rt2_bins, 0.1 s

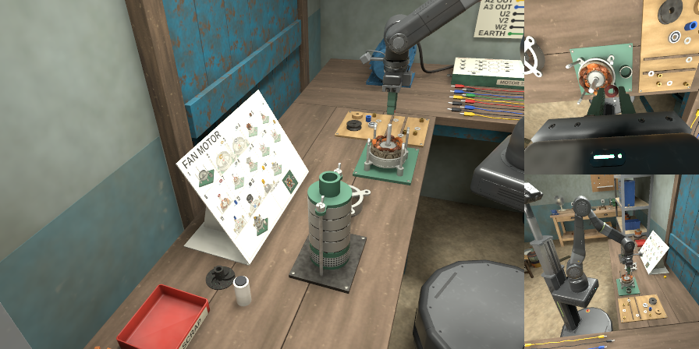R 428 137 180, 0 -1 -100, 38 -92 1, 25. Base. Camera -145 1156 726, 63 -54 -56, -69 -72 -9

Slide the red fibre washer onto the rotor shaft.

0 123 136 133 128 128 128 213 128 128 128
